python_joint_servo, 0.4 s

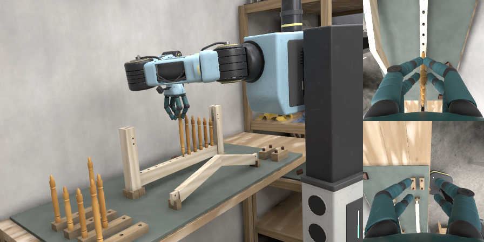R joints 88 88 -74 121 -83 102 19, 372 -371 312, 0 0 -100, -97 -26 0, 43, tips 19 -30 131, 19 30 131, -19 30 131, -19 -30 131. L joints 86 44 -80 99 -92 97 69, 488 176 261, 0 0 -100, 97 25 0, 0, tips 19 6 131, 19 -8 131, -19 -14 131, -19 14 131. Torso joints 749. Base. Camera -686 858 485, 84 -50 -18, -52 -85 -8
right.servo_j([1.544, 1.538, -1.291, 2.106, -1.442, 1.789, 0.323])
right.gripper.move(0.043)
right.move_thumb(0.019, -0.030, 0.131)
right.move_index(0.019, 0.030, 0.131)
right.move_middle(-0.019, 0.030, 0.131)
right.move_ring(-0.019, -0.030, 0.131)
left.servo_j([1.498, 0.767, -1.404, 1.725, -1.609, 1.691, 1.209])
left.gripper.move(0.000)
left.move_thumb(0.019, 0.006, 0.131)
left.move_index(0.019, -0.008, 0.131)
left.move_middle(-0.019, -0.014, 0.131)
left.move_ring(-0.019, 0.014, 0.131)
torso.move(0.749)
base.move(0.000, 0.000, 0.000)

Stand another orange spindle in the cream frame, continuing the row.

right.gripper.move(0.044)
left.servo_j([1.467, 0.774, -1.420, 1.734, -1.637, 1.657, 1.209])
left.move_thumb(0.019, 0.003, 0.130)
left.move_index(0.019, -0.004, 0.129)
left.move_middle(-0.019, -0.008, 0.129)
left.move_ring(-0.019, 0.008, 0.129)
